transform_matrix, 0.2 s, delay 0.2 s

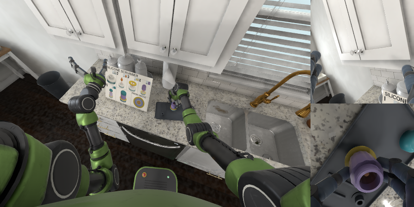R 652 -101 976, -15 -13 -98, -70 -69 20, 37, tips 0 -25 143, 12 30 146, -12 29 146. L 560 368 1448, 86 47 21, 51 -79 -34, 126, tips 0 75 145, 12 -74 147, -12 -74 147. Base. Head 5 57. Camera 99 9 1828, 54 5 -84, 9 -100 0
right matrix: 0.701 -0.697 -0.150 0.652 -0.713 -0.688 -0.134 -0.101 -0.009 0.201 -0.980 0.976; gripper: 0.037; thumb: 0.000 -0.025 0.143; index: 0.012 0.030 0.146; middle: -0.012 0.029 0.146
left matrix: -0.012 0.513 0.858 0.560 -0.400 -0.789 0.466 0.368 0.917 -0.337 0.214 1.448; gripper: 0.126; thumb: 0.000 0.075 0.145; index: 0.012 -0.074 0.147; middle: -0.012 -0.074 0.147
base: 0.000 0.000 0.000
head: 0.085 0.996

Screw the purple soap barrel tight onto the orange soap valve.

right matrix: 0.430 -0.882 -0.194 0.647 -0.903 -0.423 -0.077 -0.104 -0.014 0.209 -0.978 0.963; gripper: 0.022; thumb: 0.000 0.004 0.130; index: 0.012 0.002 0.137; middle: -0.012 0.001 0.137
left matrix: -0.011 0.512 0.859 0.561 -0.400 -0.789 0.466 0.367 0.917 -0.338 0.214 1.448
